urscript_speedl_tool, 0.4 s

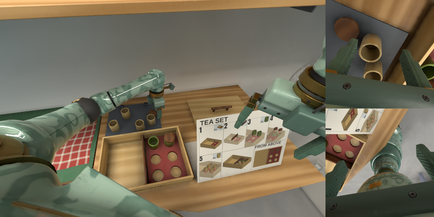R 231 251 143, -1 100 0, 80 1 -61, 110. L -30 524 452, -1 100 -1, 31 0 -95, 68. Base. Head 25 48. Camera 641, 0 74 67, 100 0 0

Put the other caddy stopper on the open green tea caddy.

speedl(in_tool([0.000, 0.000, 0.000, 0.00, 0.00, 0.00]), a=5) # right
rq_move(0) # right
speedl(in_tool([-0.013, -0.091, 0.011, 0.00, 0.00, -0.58]), a=5) # left
rq_move(97) # left
set_base([0.000, 0.000, 0.000])
set_head([0.00, 0.00])
